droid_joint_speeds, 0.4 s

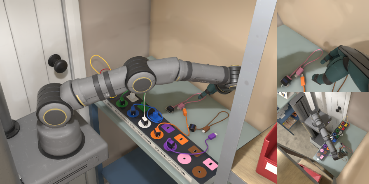R joints 28 65 3 41 34 78 -34, 580 -125 955, -39 49 -78, 92 25 -31, 21, tips 12 16 105, 12 63 105, 5 37 62. Torso joints 583. Base. Camera -251 -778 1838, 48 59 -65, 78 -62 1

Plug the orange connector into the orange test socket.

[0.10, 0.60, 0.23, -0.74, 0.11, 0.41, -0.53, 0.73, 0.000, 0.000, 0.000, 0.000, 0.000, 0.000, 0.000, 0.000, 0.000, 0.000, 0.000, 0.000, 0.000]
